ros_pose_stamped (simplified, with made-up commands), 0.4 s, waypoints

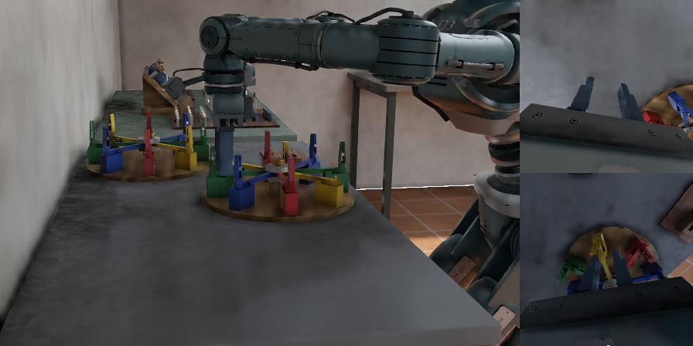R 549 -183 168, 1 0 -100, -59 -80 0, 23. L 520 303 170, 0 0 -100, 24 -97 0, 40. Base. Camera 406 1376 427, 5 -97 -24, -100 -5 0
right_pose: {position: {x: 0.5493, y: -0.1834, z: 0.1682}, orientation: {x: -0.950, y: 0.312, z: -0.003, w: 0.001}}
right_gripper: {position: 0.0225}
left_pose: {position: {x: 0.5203, y: 0.3034, z: 0.1702}, orientation: {x: -0.992, y: -0.122, z: -0.003, w: 0.000}}
left_gripper: {position: 0.0404}
base: {forward: 0.0000, left: 0.0000, turn_left: 0.000}

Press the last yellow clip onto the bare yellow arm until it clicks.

right_pose: {position: {x: 0.4707, y: -0.3254, z: 0.1743}, orientation: {x: -0.900, y: 0.435, z: 0.001, w: 0.000}}
left_pose: {position: {x: 0.5200, y: 0.3028, z: 0.1706}, orientation: {x: -0.992, y: -0.122, z: -0.003, w: 0.001}}
